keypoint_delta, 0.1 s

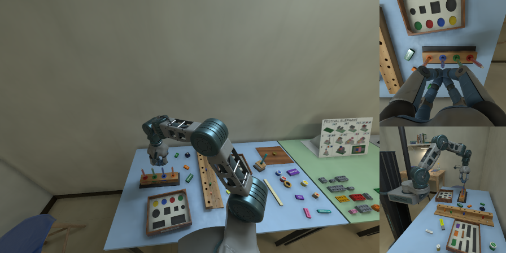R -167 614 454, 0 100 0, -76 0 65, 2, tips 0 -10 157, 11 0 157, 0 11 157, -10 0 158. Base. Camera 1569, 0 61 79, 100 0 0

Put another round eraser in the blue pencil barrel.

R500514500496500503503500497t500504497i492500496m500492495r509500495 B500500500
